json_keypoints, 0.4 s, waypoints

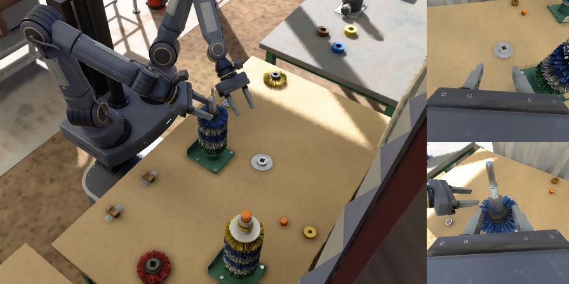R 428 -11 969, 63 53 -57, 64 -77 0, 55. L 466 153 857, 73 -26 -63, -34 -94 0, 55. Base. Camera 971 -731 1894, -37 52 -77, 81 59 0
{"right": {"points": [352.4, -74.2, 1037.0, 403.8, 17.9, 968.7, 451.8, -39.4, 968.4]}, "left": {"points": [378.0, 184.3, 931.9, 453.2, 117.1, 856.8, 478.7, 188.0, 856.7]}, "base": [0.0, 0.0, 0.000]}

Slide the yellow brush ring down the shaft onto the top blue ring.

{"right": {"points": [344.1, -134.5, 1048.0, 395.6, -42.4, 979.8, 443.5, -99.8, 979.4]}, "left": {"points": [356.9, 231.6, 916.4, 451.6, 196.5, 841.6, 449.8, 271.8, 841.8]}, "base": [0.2, -0.1, 0.001]}
